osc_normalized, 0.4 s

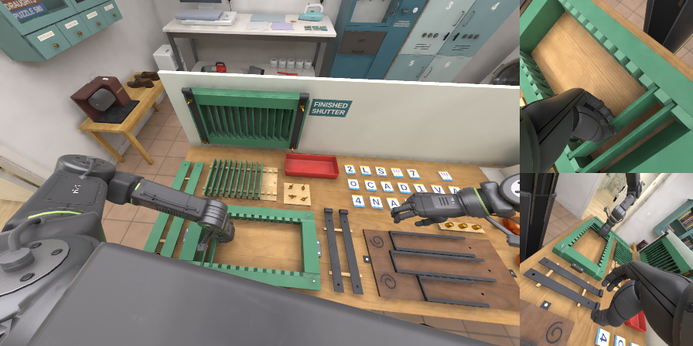R 369 -337 232, 0 0 -100, 4 100 0, 40, tips 13 13 104, 20 66 105, 5 66 105, -8 34 56, -18 33 50. L 254 205 34, -8 59 -80, -12 79 60, 3, tips 12 -31 104, 20 -46 105, 5 -47 105, -8 -36 47, -18 -35 43. Base. Camera 123 15 689, 56 13 -82, 22 -98 0

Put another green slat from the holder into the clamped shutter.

[0.000, 0.000, 0.000, 0.000, 0.000, 0.000, 0.00, 0.000, 0.000, 0.000, 0.000, 0.000, 0.000, 0.000, 0.000, 0.000, 0.000, 0.000, 0.000, 0.000, 0.000, 0.000, 0.000, 0.000, 0.000, 0.000, 0.000, 0.000, 0.88, -0.014, 0.085, 0.028, 0.011, -0.054, 0.017, 0.000, -0.042, 0.015, 0.000, 0.000, 0.000, 0.000, 0.000, 0.000, 0.000, 0.000, 0.000]
